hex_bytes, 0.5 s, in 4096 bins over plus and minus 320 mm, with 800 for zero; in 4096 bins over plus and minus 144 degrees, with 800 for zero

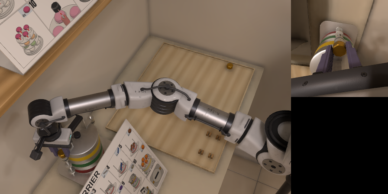R -329 907 507, 0 100 0, -100 0 9, 28. Base. Camera 1954, -4 78 63, 100 5 0

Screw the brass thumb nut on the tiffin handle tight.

801803802800800B56FFF800800800
